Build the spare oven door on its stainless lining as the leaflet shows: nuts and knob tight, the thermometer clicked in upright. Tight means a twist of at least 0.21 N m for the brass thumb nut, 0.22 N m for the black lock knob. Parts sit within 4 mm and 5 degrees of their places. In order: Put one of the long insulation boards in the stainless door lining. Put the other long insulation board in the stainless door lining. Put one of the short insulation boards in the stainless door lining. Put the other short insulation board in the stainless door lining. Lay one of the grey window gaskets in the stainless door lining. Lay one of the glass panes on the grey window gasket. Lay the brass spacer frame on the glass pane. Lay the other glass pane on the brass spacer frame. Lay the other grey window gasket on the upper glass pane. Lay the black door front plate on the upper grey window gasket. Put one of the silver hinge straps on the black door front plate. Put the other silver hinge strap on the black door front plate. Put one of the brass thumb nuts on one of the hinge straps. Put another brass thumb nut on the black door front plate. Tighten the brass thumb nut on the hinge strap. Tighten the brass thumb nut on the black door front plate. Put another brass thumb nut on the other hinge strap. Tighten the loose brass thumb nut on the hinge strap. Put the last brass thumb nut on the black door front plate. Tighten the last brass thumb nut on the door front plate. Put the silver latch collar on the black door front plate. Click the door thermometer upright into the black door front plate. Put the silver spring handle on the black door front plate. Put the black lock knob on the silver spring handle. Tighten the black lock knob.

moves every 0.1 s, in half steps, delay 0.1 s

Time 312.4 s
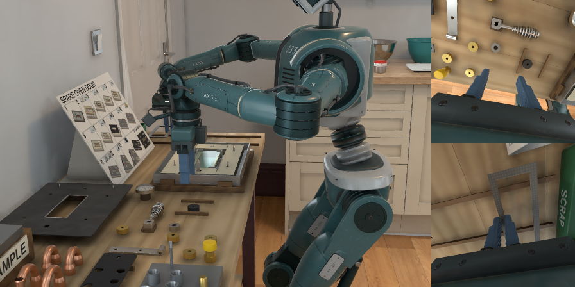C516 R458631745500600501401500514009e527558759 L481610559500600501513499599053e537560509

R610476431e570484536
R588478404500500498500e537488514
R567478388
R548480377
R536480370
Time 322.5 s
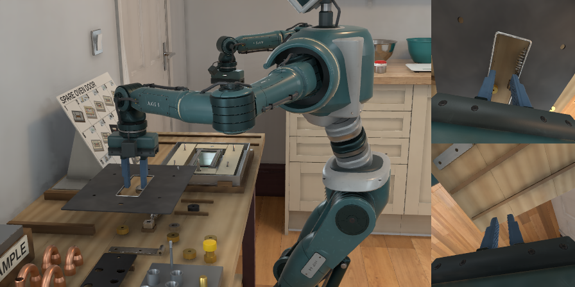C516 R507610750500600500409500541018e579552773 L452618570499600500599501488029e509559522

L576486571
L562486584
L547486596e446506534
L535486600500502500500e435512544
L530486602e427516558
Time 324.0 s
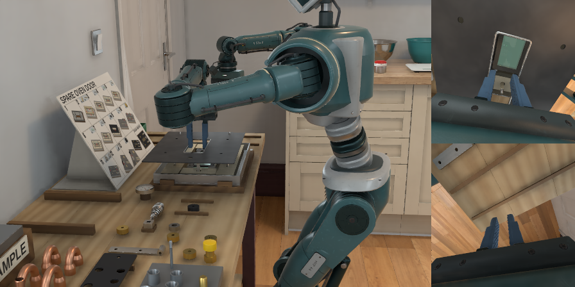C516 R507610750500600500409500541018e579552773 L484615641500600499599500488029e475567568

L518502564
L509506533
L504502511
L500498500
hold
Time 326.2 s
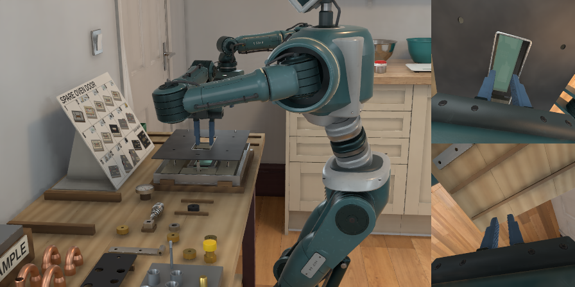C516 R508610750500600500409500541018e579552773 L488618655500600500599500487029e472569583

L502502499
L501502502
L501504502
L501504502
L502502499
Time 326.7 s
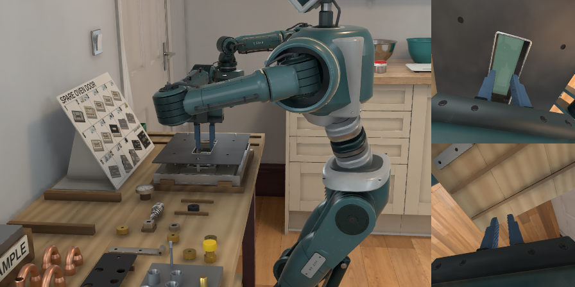C516 R508610750500600500409500541018e579552773 L488621655500600500599500487029e473570583

L502502499
L500502500
L500502500
L500502500
L502504499
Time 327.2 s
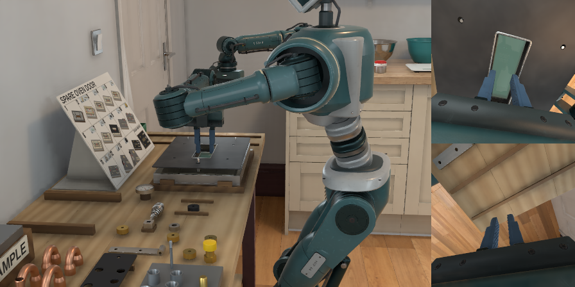C516 R507610750500600500409500541018e579552773 L488624655500600500599500487029e473572582

L502504499
L502502499
L500502500
L500502500
L500502500
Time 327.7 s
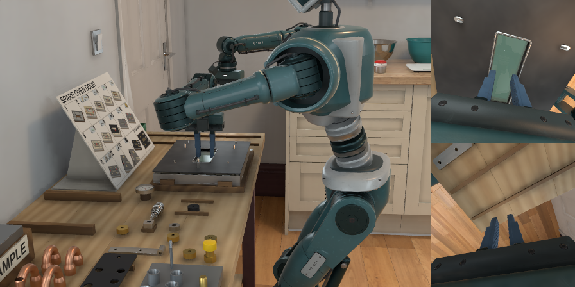C516 R508610750500600500409500541018e579552773 L488627655500600500599500487029e473574582

L502502499
hold
hold
hold
hold
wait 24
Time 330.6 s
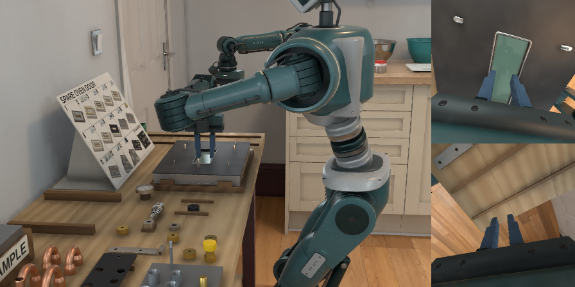C516 R508610750500600500409500541018e579552773 L488628655499600500599501487029e474574582

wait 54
L502500499499500498490
hold
L500502500
hold
R501500496500494500520 L500496500
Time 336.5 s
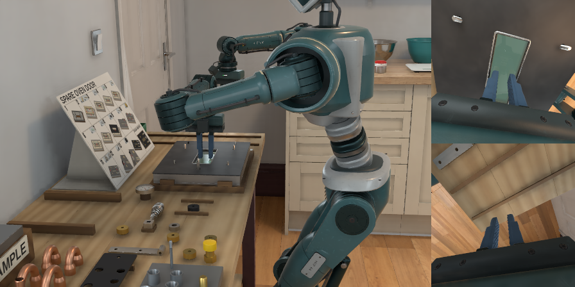C516 R508610750500600500409500541018e579552773 L489628655500600500599500487019e474574582

R503506480500476500500 L500480500
R507514459500452500500 L499460496501498502500
R510524437500426500500e480500497 L495438485501494502504
R510528420500406500500e473502497 L492432465500488500500
R514532412500396500500e466500493 L482452430500476500500
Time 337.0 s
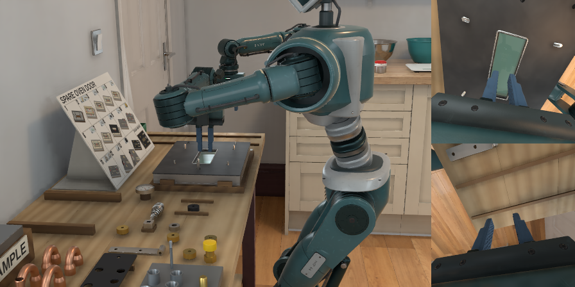C516 R509613743500600500400500510038e577552773 L488620654500600500599500489023e473570581

R514532412500396500500e459506493 L475482399499466498515e519488398
R514530412500396500500e452508490 L469502384499460498500e534492375
R513530411500394500500 L469510382500458500500e549492374
R514534412499396498500 L470518379500458500500e562496376
R512534419499404498500 L468516380500460500500e571488384
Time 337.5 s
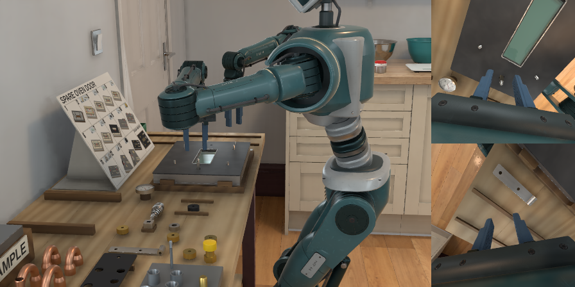C516 R512621719500600500434500425038e566553771 L482615629500600500598500518038e479566555

R508536440500430500500 L468514380500460500500
R506534464500456500500 L469514382499458498500
R505522483500478500500 L469514382499458498500
L469514382500460500500
L468514380500460500500
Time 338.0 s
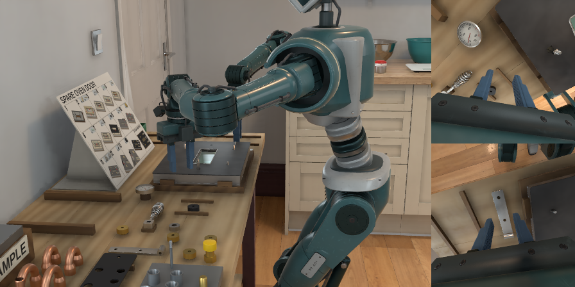C516 R515629706500600500484500401038e555556767 L474619598500600500585499553038e500562528

L468514380498458501500
L469514382498458501500
L469514382500458500500
L468514380500460500500
L468514380500460500500
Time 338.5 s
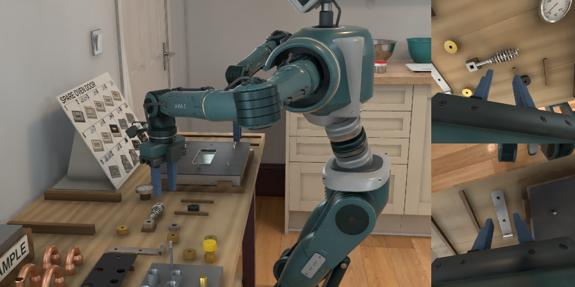C516 R515629706500600500485500401038e555557767 L466622566500600500559500581038e520556516

L468516380500458500500
L467516382500458500500
L467518384500460500500
L471520394500464500500
L479526423498474501500
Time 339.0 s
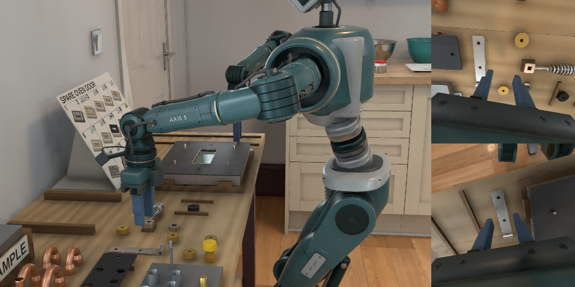C516 R515629706500600500485500401038e555557767 L458626538500600500529499596038e527553514

L488528453498484501500
L493520481
hold
L501500502
hold
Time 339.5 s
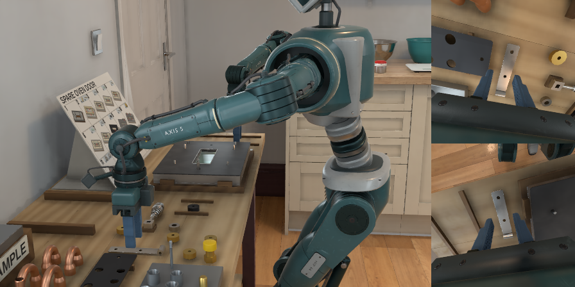C516 R514629706500600500484500401038e555557767 L454631523500600500512500599038e525553514

hold
R500504500
R498524501
R497544503
R497546503
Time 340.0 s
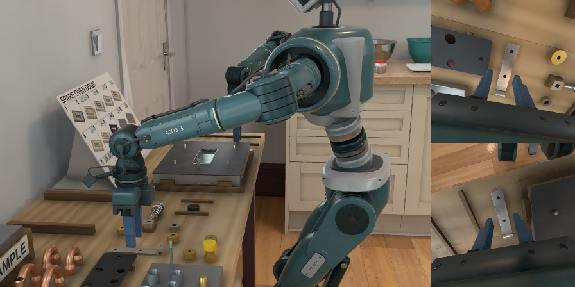C516 R514631706500600500484500401038e555557766 L455631523500600500512500599038e525553514

R498532501500502500476
R500516500
hold
hold
hold
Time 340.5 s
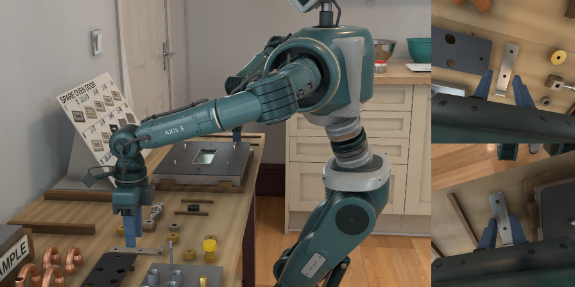C516 R514638706500600500484500401024e554561766 L455631523500600500512500599038e525553514

hold
R500496500
R500472500
R499444496500506500500
R498426484500526500500
R498424471500552500500
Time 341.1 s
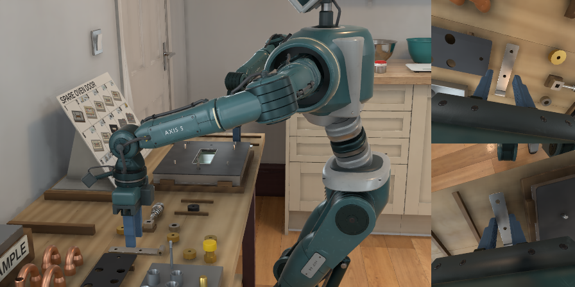C516 R514635706500600500483500401023e555559766 L455631523500600500512500599038e525553514

R497444455500578500500e464476481
R495470444498596501500e452488472
R496484440498606501500e449494469
R496486440498608501500
R496486440498606501500
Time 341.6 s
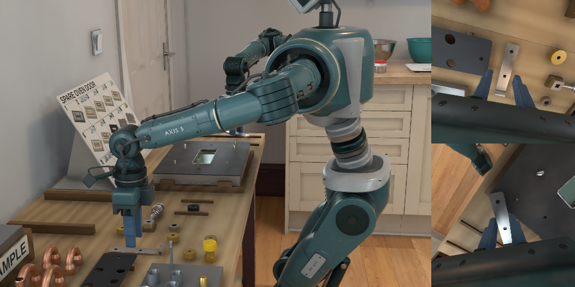C516 R513621696500600500429500429023e546554761 L455631523500600500512500599038e525554514

R496490442498602501500
R497498455501582502500
R498506469500556500500
R499512485500528500500
R499512496
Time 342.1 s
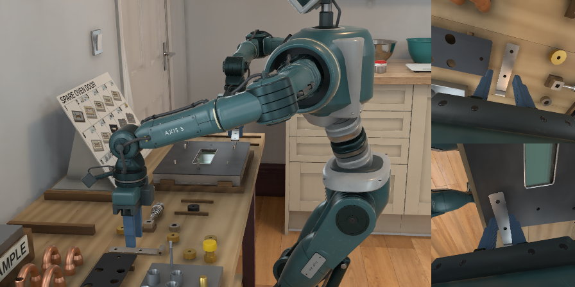C516 R512619682500600500400500506023e534555753 L455631523500600500512500599038e525554514

R500508500500502500500
hold
hold
hold
R500502500
R499506498
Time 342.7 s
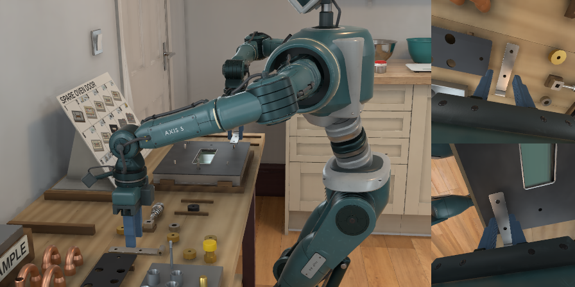C516 R512621681500600500401500514023e534556752 L455631523500600500512500599038e525554514

R499508498
R499510498
R499510498
R500512500
R500512500
